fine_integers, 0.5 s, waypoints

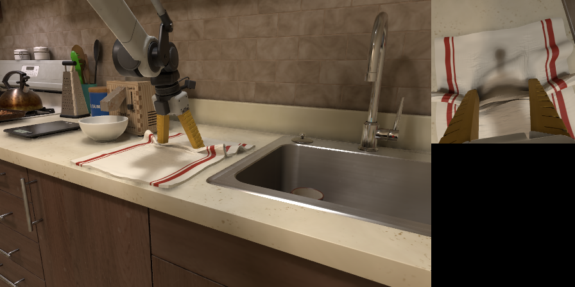R 431 671 916, 20 20 -96, 70 -71 0, 106. Camera 330 -176 1152, 22 94 -25, 97 -23 0
43068,67070,91642,-27806,-11388,-4015,10572

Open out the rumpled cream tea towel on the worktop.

46371,70443,95244,-27325,-11194,-5247,10552
